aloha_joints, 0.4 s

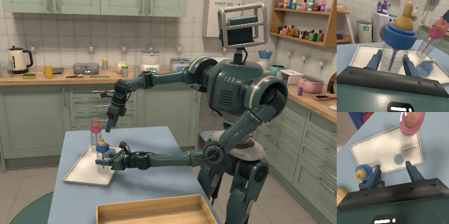R joints 69 48 -67 99 -119 94 86, 528 -273 178, 25 -13 -96, -65 -76 -6, 68. L joints 36 -13 -39 44 -81 14 -88, 605 -184 71, 63 -76 -17, -77 -63 0, 56. Torso joints 492. Base. Camera 990 1018 774, -48 -80 -35, -86 50 4
[0.627, -0.231, -0.678, 0.774, -1.408, 0.239, -1.544, 0.51, 1.199, 0.840, -1.162, 1.719, -2.070, 1.648, 1.498, 0.62, 0.492, 0.000, 0.000, 0.000]

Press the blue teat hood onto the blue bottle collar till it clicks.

[0.627, -0.232, -0.677, 0.774, -1.408, 0.238, -1.545, 0.46, 1.099, 0.912, -1.219, 1.767, -2.148, 1.473, 1.289, 0.62, 0.492, 0.000, 0.000, 0.000]
